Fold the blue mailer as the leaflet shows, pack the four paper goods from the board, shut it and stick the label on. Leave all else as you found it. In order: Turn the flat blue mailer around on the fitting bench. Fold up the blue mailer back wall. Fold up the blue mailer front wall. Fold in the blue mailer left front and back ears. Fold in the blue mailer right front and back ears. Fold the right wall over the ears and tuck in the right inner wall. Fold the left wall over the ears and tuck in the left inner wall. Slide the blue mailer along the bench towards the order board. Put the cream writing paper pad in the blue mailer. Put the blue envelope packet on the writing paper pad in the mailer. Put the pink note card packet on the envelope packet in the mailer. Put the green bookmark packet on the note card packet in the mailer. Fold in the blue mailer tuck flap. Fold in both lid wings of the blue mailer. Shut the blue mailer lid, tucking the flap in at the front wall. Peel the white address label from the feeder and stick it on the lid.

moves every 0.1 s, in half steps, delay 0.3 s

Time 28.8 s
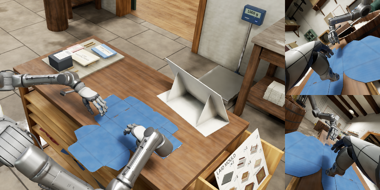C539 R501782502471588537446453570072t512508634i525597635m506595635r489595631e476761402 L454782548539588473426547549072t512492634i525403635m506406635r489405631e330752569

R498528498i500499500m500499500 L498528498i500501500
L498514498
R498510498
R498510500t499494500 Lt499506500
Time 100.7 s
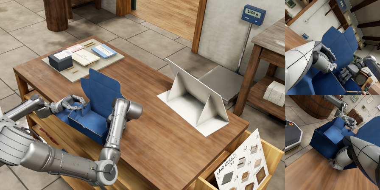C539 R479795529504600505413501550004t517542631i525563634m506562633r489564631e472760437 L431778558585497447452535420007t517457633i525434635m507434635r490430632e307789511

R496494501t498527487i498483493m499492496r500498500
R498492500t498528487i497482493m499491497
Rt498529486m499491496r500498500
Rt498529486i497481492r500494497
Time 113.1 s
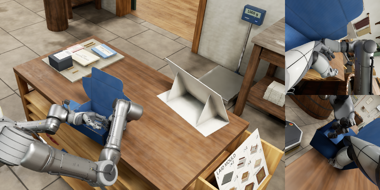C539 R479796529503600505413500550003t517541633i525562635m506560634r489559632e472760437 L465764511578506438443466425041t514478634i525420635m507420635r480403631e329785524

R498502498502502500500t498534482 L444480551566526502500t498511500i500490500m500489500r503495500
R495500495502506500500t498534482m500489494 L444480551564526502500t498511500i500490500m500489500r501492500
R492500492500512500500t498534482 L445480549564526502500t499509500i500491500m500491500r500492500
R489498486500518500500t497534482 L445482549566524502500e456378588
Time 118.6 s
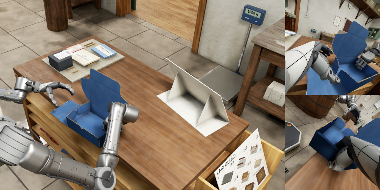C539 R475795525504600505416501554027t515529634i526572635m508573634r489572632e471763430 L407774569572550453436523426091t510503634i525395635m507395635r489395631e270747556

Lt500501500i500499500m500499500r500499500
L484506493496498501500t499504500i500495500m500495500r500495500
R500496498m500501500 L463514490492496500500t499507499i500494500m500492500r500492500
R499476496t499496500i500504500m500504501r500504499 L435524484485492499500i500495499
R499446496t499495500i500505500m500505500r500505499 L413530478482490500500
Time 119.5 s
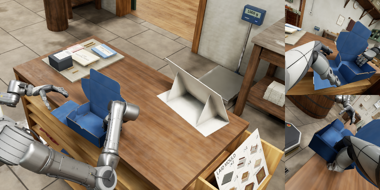C539 R476790524504600506416501554039t514523634i525578635m507578635r488579631e473762430 L396778566575546452440515421104t509509633i525391636m507388635r488387631e260747547

R419486542492516508500 L431560484485494499500
R425530539493514508500 L461578492490496500500
R452580525497510505500 L491592498
R479612509 L510592498e537556492
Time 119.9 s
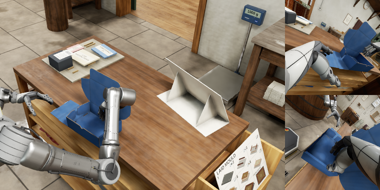C539 R469771528503600504418500558042t514521634i525580635m507580635r488581631e475757438 L375786562578540452446504416104t509510633i524393636m507387635r488387631e246743532

R495614497 L528564486
R501592496 L541530471
R501560496 L540504467
R499540496 L531498473
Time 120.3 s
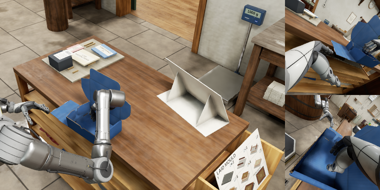C539 R458784534500600500423500564042t514521634i525580635m507580635r488581631e467763440 L371804561579537451448500415104t509510633i524393636m507387635r488387631e248750528

R499530496500500500500 L517500484
L509500496
Rt500502500i501502501
hold
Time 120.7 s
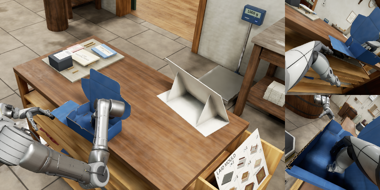C539 R458796534501600501423500563043t514520634i524579635m507580635r488581631e464766438 L379808555579537451448500415104t509510633i524393636m507387635r488387631e253757525

Rt500503500i501503501m500501501
hold
Rt501504500i501504501m499502501
L502500502
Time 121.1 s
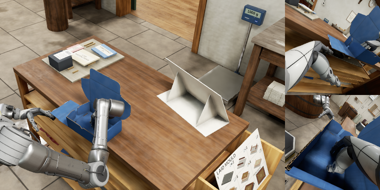C539 R458796534501600500423500564043t513519634i525578635m507579635r488581631e464766439 L379808555579537451448500415104t509510633i524393636m507387635r488387631e254758525

hold
Rt501504500i501504501 L502498502
hold
Rt501505500i501505501
Rm500502501 L504494501
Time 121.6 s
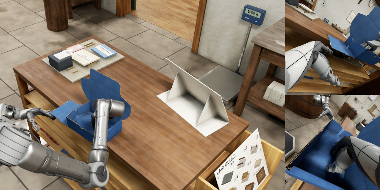C539 R458796534500600500423500564043t514520634i525579635m506580635r488581631e464766438 L380808555579537451448500415104t509510633i524393636m507387635r488387631e254758525

Rt501505501i501505502 L505480503
L505460503502502500500
L505436503509506502500
Rt501505500 L510424506519512502500t500498501i500497499m500503500r500503500
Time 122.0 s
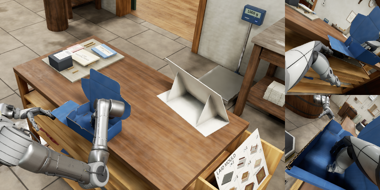C539 R458796534500600501423500564043t514520634i525579635m506580635r488581631e464766438 L380807555579537451448500415104t509510633i524393636m507387635r488387631e254758526

L520428514532522497500i501497499
Ri501506501m501500501 L529440522541528491500t501496501i501497499m500503500
Rm501500500 L536450523548534487500t500498501i501496499r500502500
Rt501505499 L540456522550538487500t500490502i501499500m500503501r500504500
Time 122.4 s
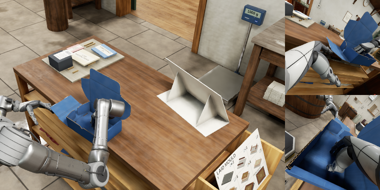C539 R458796534500600500423500564043t514521635i525579636m506581636r488581631e464766438 L381794556576543451443507418102t509509633i524393637m507389635r489389631e251752530

Ri501506500 L546460521552540484500t500476503i500507502m500507501
L549464520551540483500t501462501i500516502m500511500
L553468517551540481500t500465498i500516502m500510500
Ri501506501 L554470515549540481500t499483496i501508500r500504500
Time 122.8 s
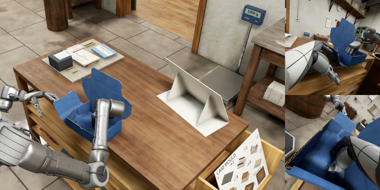C539 R458796534500600500423500564043t514521634i525579636m507581635r488581631e464766438 L388785561567554450427538443092t510502635i523396637m507392636r489392631e256745545

L558472512547542479500t497521498i502499496m500505500r500514500
Rt501506500i501507501m499500501 L561472509547544479500t497521499i503493496m500508500r500516500
L565476506547544479500t497518499i503490496m500504500r500508500
L565482506545542480500t500500499i502498497m500508500r500508500
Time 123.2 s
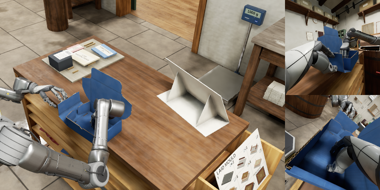C539 R458796534500600500423500564043t514521634i525580635m507581635r488581631e464766438 L398779564562563452424562483041t516467635i523416639m507404636r489396631e269741559

Rm500499501 L564486504541540481500t500499500i500501500m500502500r500502500e597500540
L567488498534534486500t500501500i499499502m500497500r500498500e593500533
L570494483520520498500t499506500i499494502m500492500r500492500
L569500470512506508500t500501500i499499501m500497500r500497500
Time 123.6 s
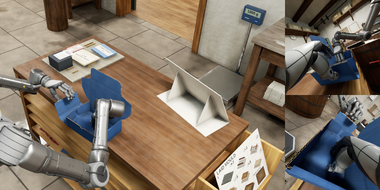C539 R458796534501600500423500564043t514521634i525580635m507581635r488581631e464766438 L411775566558569456436572528061t512488634i526410634m507412636r489411632e287740571

Ri500507502 L562510464511500514500t500502500i500498500m500497500r500497500
Rt501507500 L550518465515500519500t500498500m500500499r500500499
L539524471518500525500t500493500i500501499m500501499
Ri501508501 L530526477518498525500t501485500i499506500m500504500r500501500
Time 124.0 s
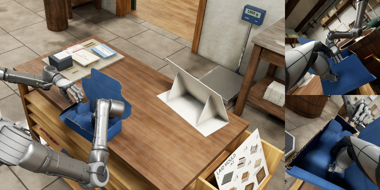C539 R458796534501600501423500564043t514521634i525580635m507581635r488581631e464766438 L424775562552575459441566546072t511495634i525407636m507407636r489406632e303739576

L519520485514498517500t501476499i499511500m500507500
Rt501506499m499499500 L510512492511500512500t500501500i500499500m500499500
Rm499498500 L503506497m500497500
Lt498514500
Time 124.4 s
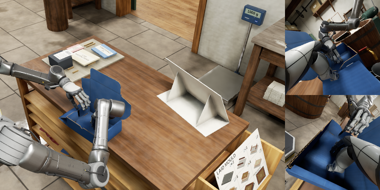C539 R458796534500600501423500564043t514521634i525580636m507581636r488581631e464766438 L431780557539587469431550553061t512487634i524410636m507409635r489406631e312732581

Lt499509499
Rm500498500
hold
hold
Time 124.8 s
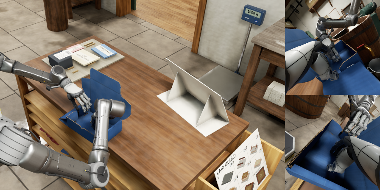C539 R458796534500600501423499564043t514521634i525580636m506581636r488581631e464766438 L431781556536589472429545555068t512491634i525408635m507408635r489406631e315729583

L500502502t500500501
hold
Lt500499501
Rm501498500 L502502500t500498500
